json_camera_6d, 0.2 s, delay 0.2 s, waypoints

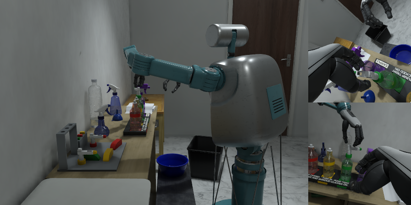R 96 -79 1673, -40 86 -31, -91 -37 16, 32, tips 15 24 124, 21 70 125, 4 71 125. L -96 -105 1613, -12 96 26, -41 19 -89, 37, tips 15 -21 125, 24 -73 125, 7 -73 125. Base. Camera 1225, -2 -98 -21
{"right": {"position": [0.096, -0.079, 1.673], "rotation": [-0.023, -0.348, -0.937, -0.915, -0.371, 0.160], "gripper": 0.032, "thumb": [0.015, 0.024, 0.124], "index": [0.021, 0.070, 0.125], "middle": [0.004, 0.071, 0.125]}, "left": {"position": [-0.096, -0.105, 1.613], "rotation": [0.905, 0.210, -0.371, -0.409, 0.189, -0.893], "gripper": 0.037, "thumb": [0.015, -0.021, 0.125], "index": [0.024, -0.073, 0.125], "middle": [0.007, -0.073, 0.125]}, "base": [0.000, 0.000, 0.000]}

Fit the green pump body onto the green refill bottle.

{"right": {"position": [0.096, -0.080, 1.673], "rotation": [-0.025, -0.346, -0.938, -0.913, -0.375, 0.162], "gripper": 0.032, "thumb": [0.015, 0.023, 0.124], "index": [0.021, 0.070, 0.125], "middle": [0.004, 0.071, 0.125]}, "left": {"position": [-0.093, -0.106, 1.613], "rotation": [0.926, 0.047, 0.375, 0.360, 0.192, -0.913], "gripper": 0.037, "thumb": [0.015, -0.022, 0.125], "index": [0.024, -0.072, 0.126], "middle": [0.007, -0.073, 0.125]}, "base": [0.000, 0.000, 0.000]}
